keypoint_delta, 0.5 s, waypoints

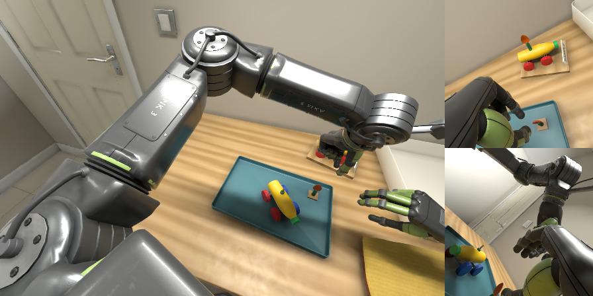R 354 418 220, -56 60 57, -58 -77 25, 56, tips 15 11 124, 24 82 125, 7 82 125, -10 41 65, -21 39 59. L 301 373 315, 8 99 -13, -17 -11 -98, 4, tips 15 -32 123, 16 -59 125, 6 -43 74, -10 -40 66, -21 -39 59. Base. Camera 1349, 0 69 72, 100 0 0

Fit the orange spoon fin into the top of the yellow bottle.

R517525535498497505530483539t500500500m500501500r500499500l500499500 L507575503471505527485499533t500501501i500497500m500500501r500500501l500500501 B500500500
